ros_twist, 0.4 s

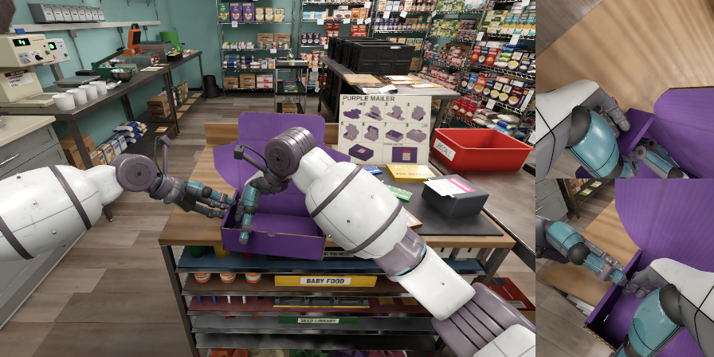R 740 63 60, -36 34 -87, 93 12 -34, 119, tips 21 -14 152, 35 121 156, 6 131 154. L 803 113 76, 0 -95 -31, -54 -26 80, 42, tips 21 -26 153, 30 -90 155, 6 -87 154. Base. Head 0 31. Camera 226 0 514, 85 0 -52, 0 -100 0

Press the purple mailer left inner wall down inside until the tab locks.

right_twist: {linear: {x: -0.003, y: -0.004, z: -0.003}, angular: {x: 0.00, y: 0.00, z: 0.00}}
right_gripper: {position: 0.119}
right_thumb: {thumb_x: 0.000, thumb_y: 0.000, thumb_z: 0.000}
right_index: {index_x: -0.005, index_y: 0.000, index_z: -0.001}
right_middle: {middle_x: 0.000, middle_y: 0.000, middle_z: 0.000}
left_twist: {linear: {x: 0.004, y: 0.010, z: -0.030}, angular: {x: 0.14, y: 0.02, z: -0.17}}
left_gripper: {position: 0.020}
left_thumb: {thumb_x: 0.003, thumb_y: -0.026, thumb_z: -0.004}
left_index: {index_x: 0.000, index_y: 0.016, index_z: -0.002}
left_middle: {middle_x: 0.001, middle_y: 0.008, middle_z: -0.002}
cmd_vel: {linear: {x: 0.000, y: 0.000}, angular: {z: 0.000}}
head: {pan: 0.00, tilt: 0.00}
